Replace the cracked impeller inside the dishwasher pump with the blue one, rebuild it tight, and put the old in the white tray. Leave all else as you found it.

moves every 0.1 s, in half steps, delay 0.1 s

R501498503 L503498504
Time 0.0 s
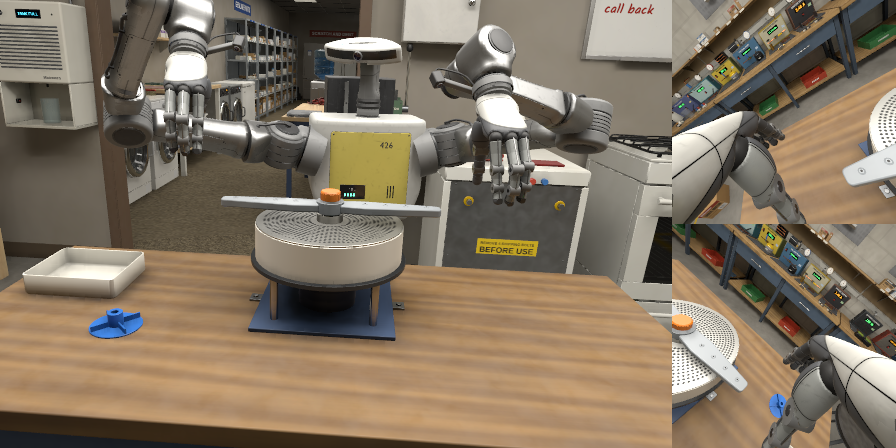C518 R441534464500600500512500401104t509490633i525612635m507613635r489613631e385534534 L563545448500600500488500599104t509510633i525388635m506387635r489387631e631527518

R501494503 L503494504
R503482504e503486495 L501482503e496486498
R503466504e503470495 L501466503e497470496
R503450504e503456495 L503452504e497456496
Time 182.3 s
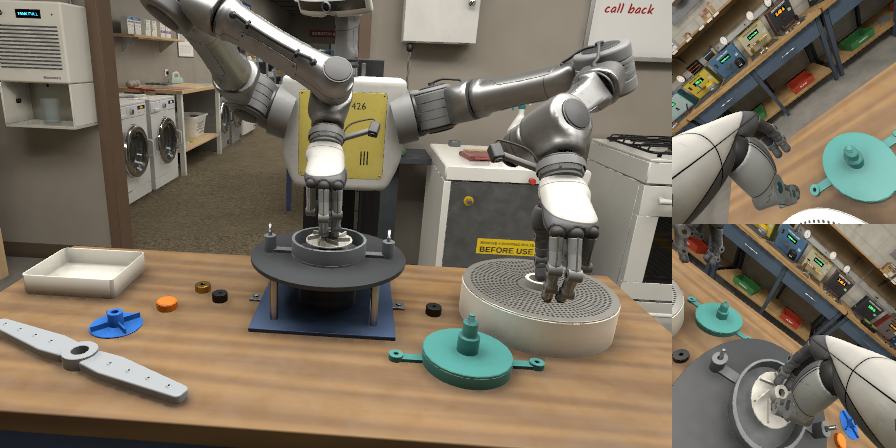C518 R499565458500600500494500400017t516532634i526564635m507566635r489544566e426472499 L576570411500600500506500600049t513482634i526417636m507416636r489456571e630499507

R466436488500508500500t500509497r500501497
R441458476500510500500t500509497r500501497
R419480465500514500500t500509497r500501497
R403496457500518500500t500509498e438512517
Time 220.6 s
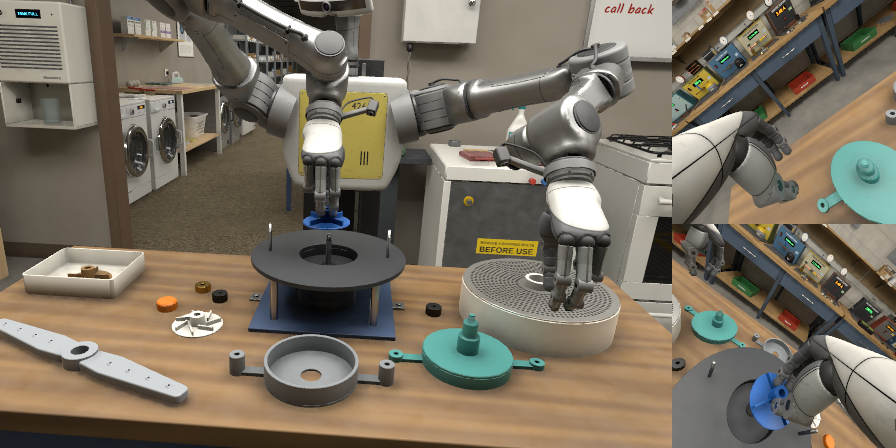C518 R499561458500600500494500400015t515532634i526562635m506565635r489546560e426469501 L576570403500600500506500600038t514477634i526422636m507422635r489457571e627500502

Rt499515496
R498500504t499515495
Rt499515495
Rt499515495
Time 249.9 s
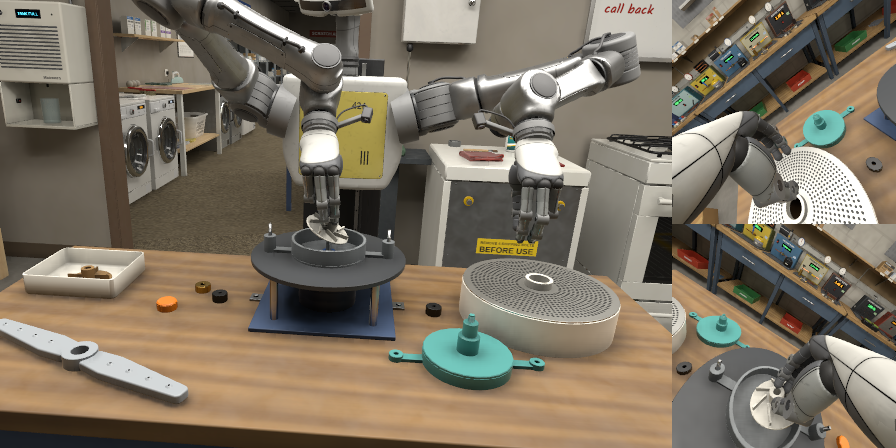C518 R499563458510599496494497400012t516533634i525561634m507563636r489547560e421472500 L579562446500600500506500600039t514477634i526422635m507422635r489457571e645494531

R489498504490500471500t501513496e448518510
R489500504491500469500t501513496e448522510
R489500504491500469500t501513496
R488500503488500470500t501513496
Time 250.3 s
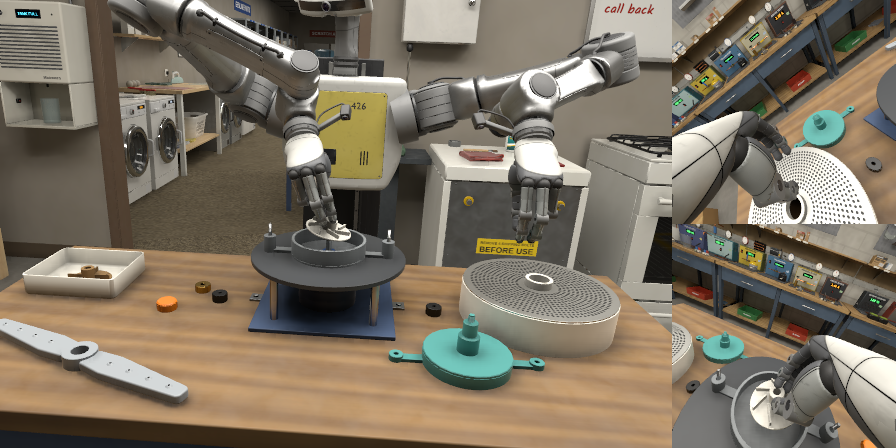C518 R498563458534593489493491401012t516533634i525561634m507563636r489547560e408477503 L579562446500600500506500600039t514477634i526422635m507422635r489457571e645494532

R488500503488502470500t501513496
R489500504489500472500t501513496
R494500504494500481500t501513496
Rt501513496
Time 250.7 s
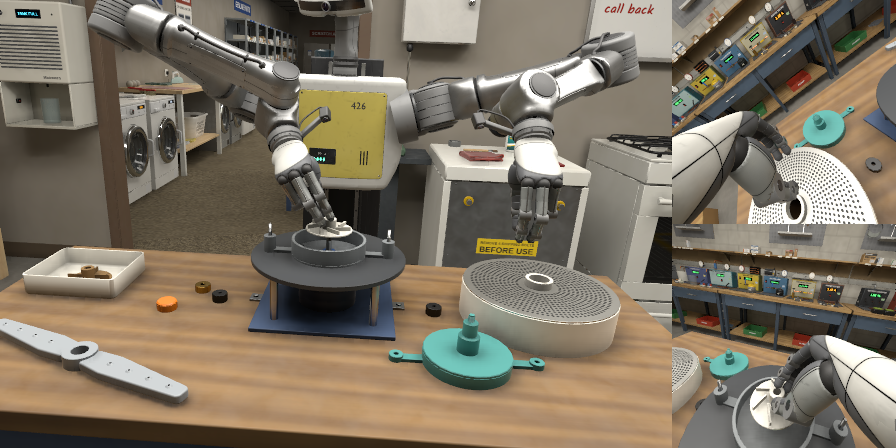C518 R497563458550585482490485402012t516533634i525561634m507563636r489547560e398485504 L578562446500600500506500600039t514477634i526422635m507422635r489457571e645494532

Rt501513496
Rt501513496
Rt501513496
Rt501513496
Rt501513496
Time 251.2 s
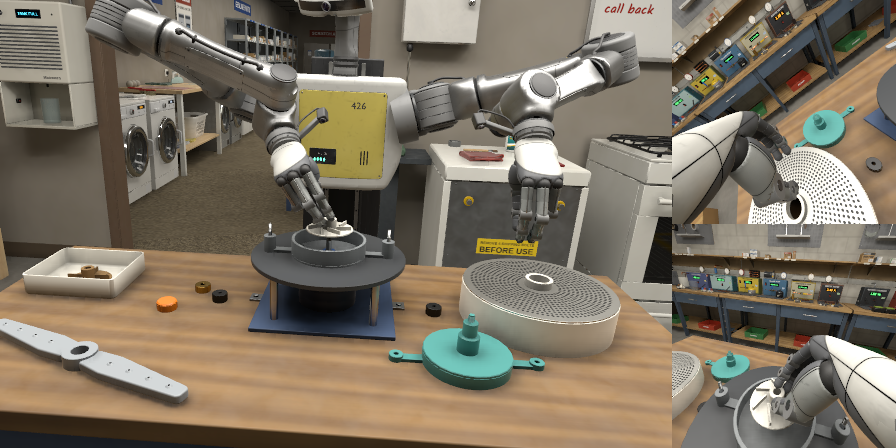C518 R497563458550585482490485402012t516533634i525561634m507563636r489547560e398485504 L578562446500600500506500600039t514477634i526422635m507422635r489457571e645494532

R497500501t501513496
Rt501513496
Rt501513496
Rt501513496
Rt501513496
R498500504t501513496
R498504504t501513496
R498508504t501513496
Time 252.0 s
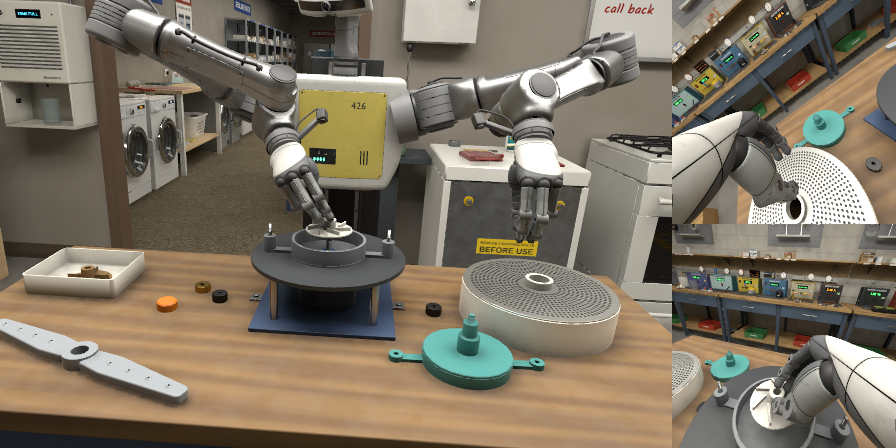C518 R497564458550585482490485402012t516533634i525561634m507563636r489547560e398486504 L578562446500600500506500600039t514477634i526422635m507422635r489457571e645494532

R498510504t501513496
R498510504t501513496
R498512504t501513496
R499508502t501513496
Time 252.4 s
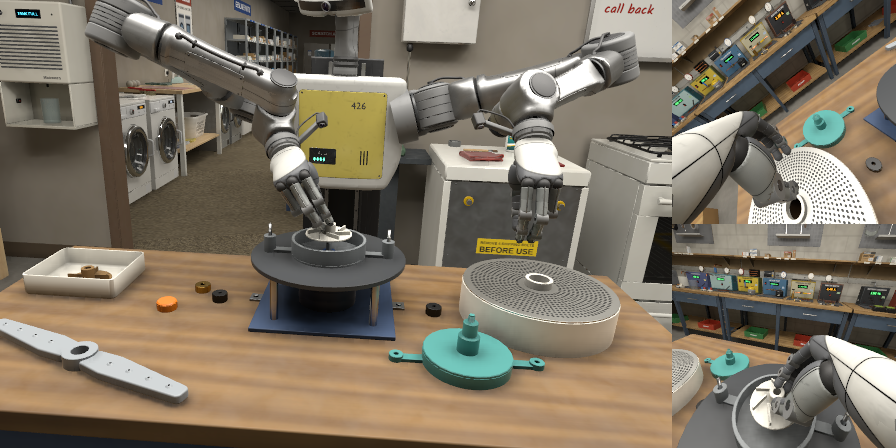C518 R497566458550585482490485402012t516533634i525561634m507563636r489547560e398488503 L578562446500600500506500600039t514477634i526422635m507422635r489457571e645494532

R499504502t501513496
Rt501513496
Rt501513496
Rt501513496
Rt501513496
Rt501513496
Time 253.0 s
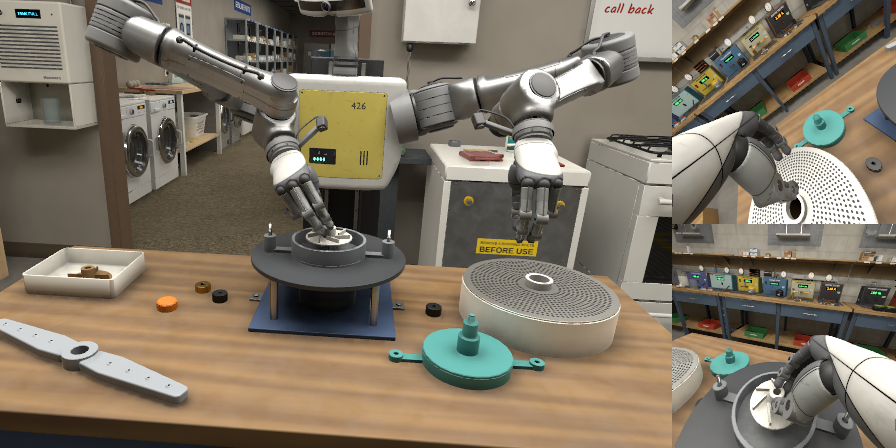C518 R497567458550585482490485402012t516533634i525561634m507563636r489547560e398488502 L578562446500600500506500600039t514477634i526422635m507422635r489457571e645494532

R498508504t501513496
R498518504t501513496
R499524502t501513496
R497524501t501513496
R497518501t501513496
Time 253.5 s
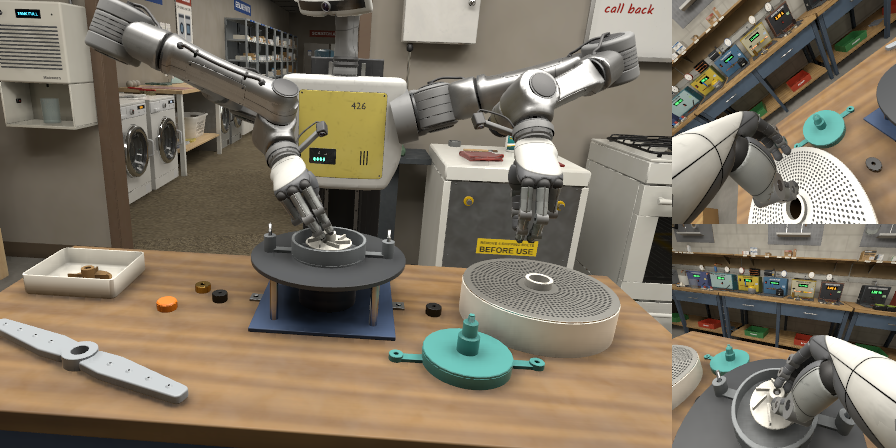C518 R497571459550585483490486402012t516533634i525561634m507563636r489547560e398492501 L578562446500600500506500600039t514477634i526422635m507422635r489457571e645494532

R498510504t501513496
R498504504t501513496
Rt501513496
Rt501513496
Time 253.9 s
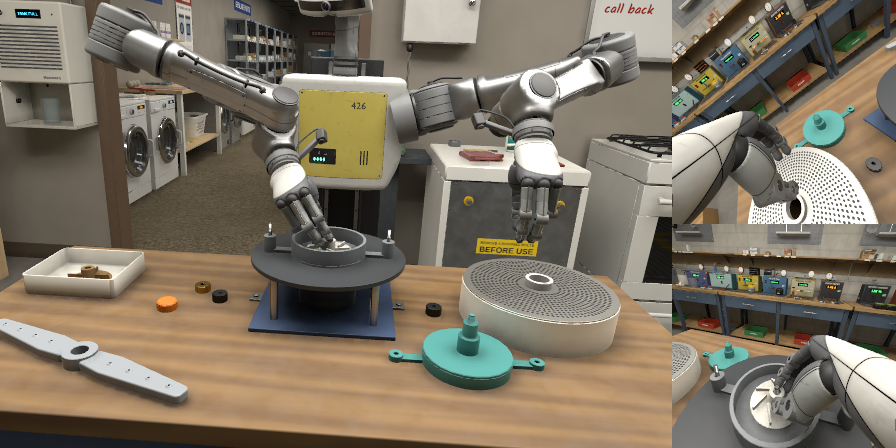C518 R497573458550584482490485402012t516533634i525561634m507563637r489547560e398493500 L578562446500600500506500600039t514477634i526422635m507422635r489457571e645494532

Rt501513496
Rt501513496m499491495
Rt500507498i500502500m499497497r500499502
Rt499495500i501513501m499509499r500497507
Rt498487501i501520501m500517499r500499508
Rt498485501i501520501m500519500r500499506
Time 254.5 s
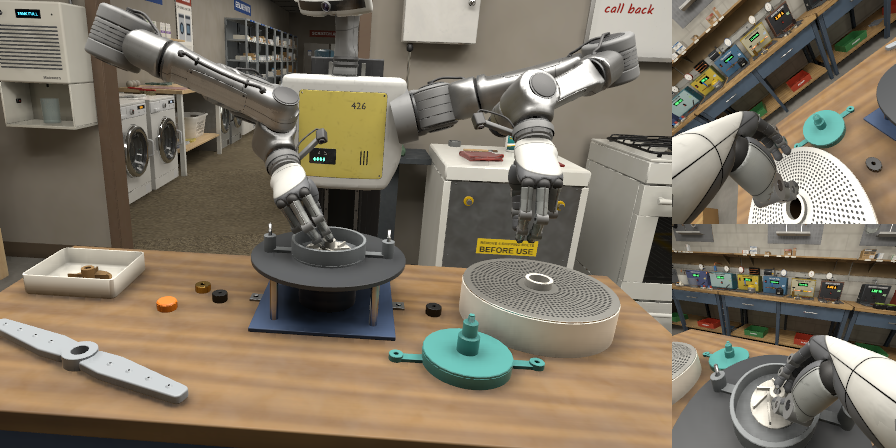C518 R497573459550585482490485402014t516533633i525563634m507564635r489545563e398493500 L579562446500600500506500600039t514477634i526422635m507422635r489457571e645494532

Rt498490500i500511500m500512500r500499505
Ri500503500m500504500
hold
hold
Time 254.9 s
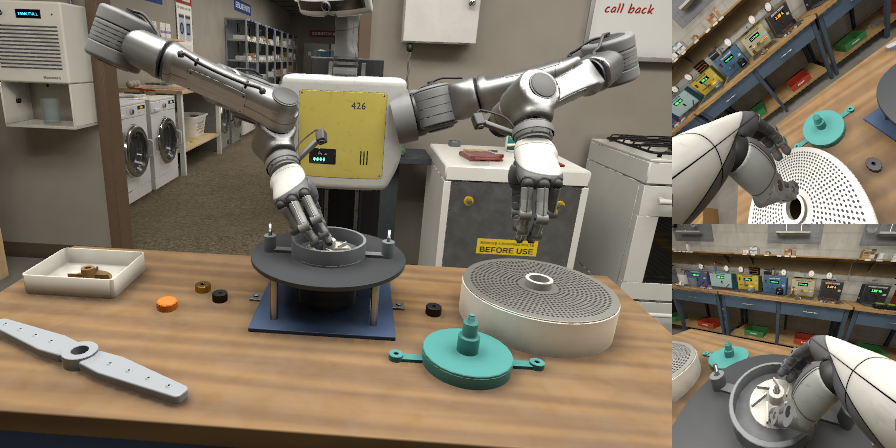C518 R497573458550585482490485402046t514520634i526582635m507582635r489544571e398493500 L578562446500600500506500600039t514477634i526422635m507422635r489457571e645494532

hold
R499496502
R499490502e504488502
R499484502
R496480503
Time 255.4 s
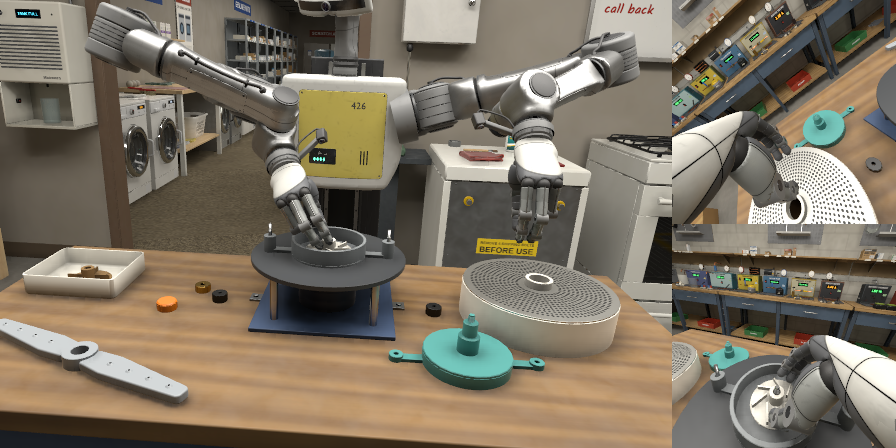C518 R497572458550585482490485402047t513519634i526582635m507582635r489543571e399491500 L578562446500600500506500600039t514477634i526422635m507422635r489457571e645494532

R496478503501500503500
R495476502506500516500
R493474501510500529500
R492470503512500535500
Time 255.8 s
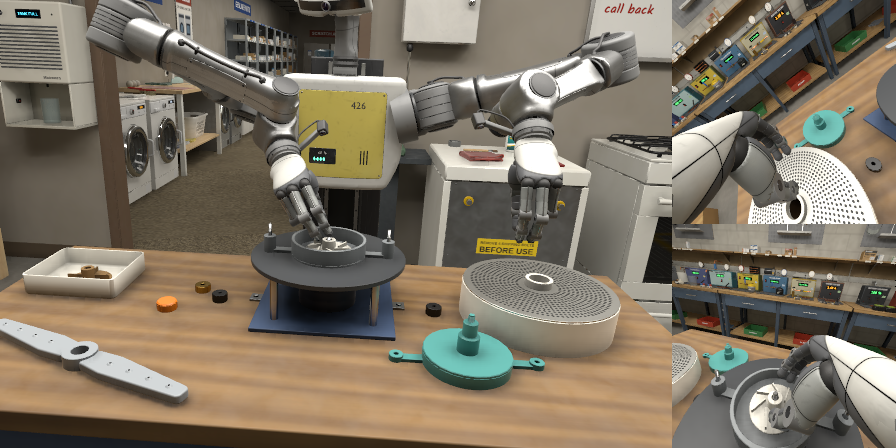C518 R496568458544588484491487401046t513519634i526582635m507582635r489543571e402483502 L578562446500600500506500600039t514477634i526422635m507422635r489457571e645494532

R492470503513500537500
R490470502513500537500
R490470502513500537500
R490472502513500537500
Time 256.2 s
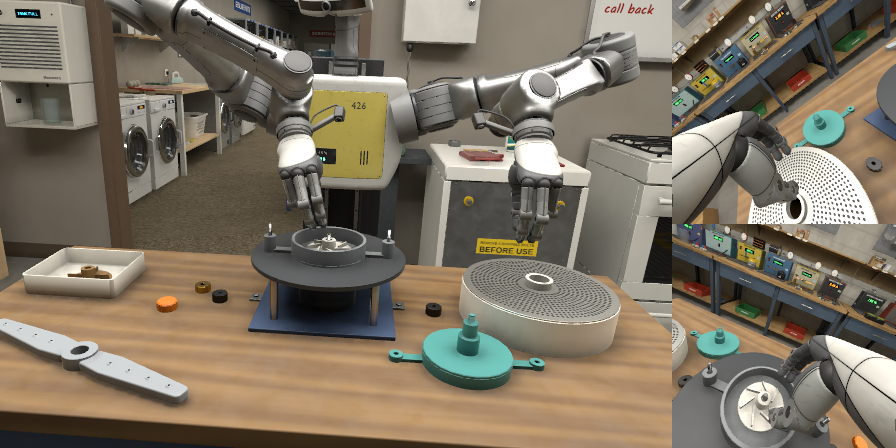C518 R493563459520598493493494400046t513519634i526582635m507582635r489543571e412472504 L579562446500600500506500600039t514477634i526422635m507422635r489457571e645494531

R492474503514498536500e550466502
R495482502509498522500
hold
hold
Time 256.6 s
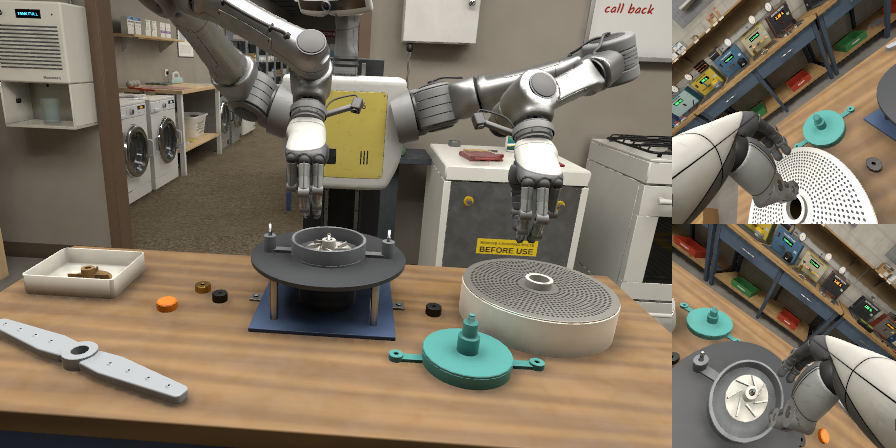C518 R491559459500600500494500400046t513519634i526582635m507582635r489543571e418467505 L579562446500600500506500600039t514477634i526422635m507422635r489457571e645494531

hold
R488500503500502500500t500498500i500503500m500503500
R475500506500506500500
R451502510498510499500m500502500
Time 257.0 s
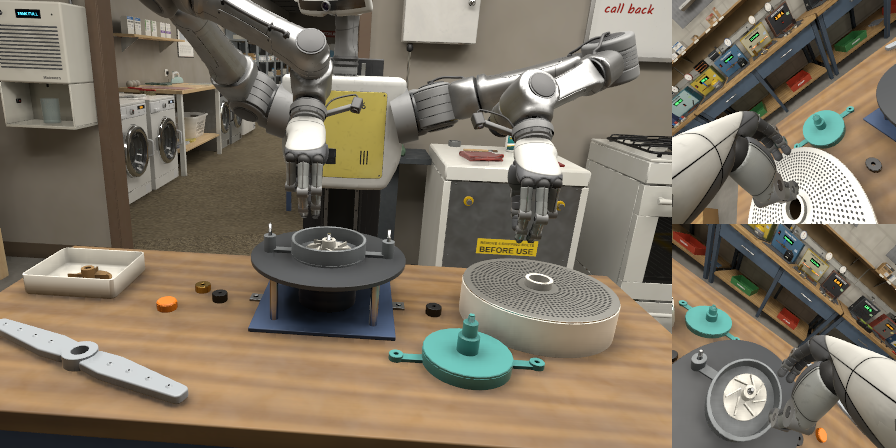C518 R490559459500600501493501400049t513519634i526583635m507584635r489543571e417467506 L578562446500600500506500600039t514477634i526422635m507422635r489457571e645494531

R429508512498514499500
R411522515500516500500
R404538515502518501500e447516519
R406554515499518502500
